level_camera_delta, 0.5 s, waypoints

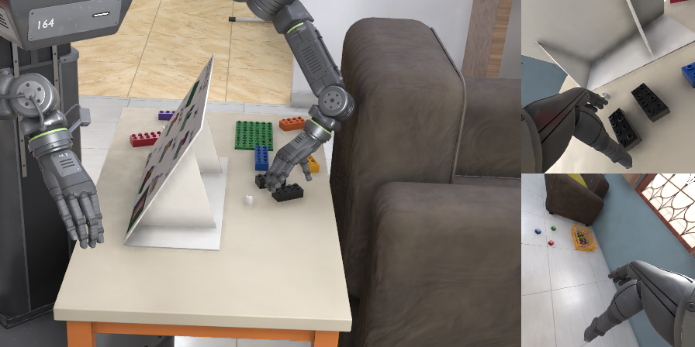R -239 682 1141, 0 100 0, 65 0 -76, 81, tips 13 -10 103, 18 89 104, 3 90 105, -11 90 102, -24 88 86. L 109 881 1703, 0 100 0, 90 0 44, 81, tips 13 10 103, 18 -89 104, 3 -90 105, -11 -90 102, -24 -88 86. Base. Camera 923, 2 45 89, 100 -5 0

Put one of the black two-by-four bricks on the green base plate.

R500500500 L499502505500499500500r500509501l500504501
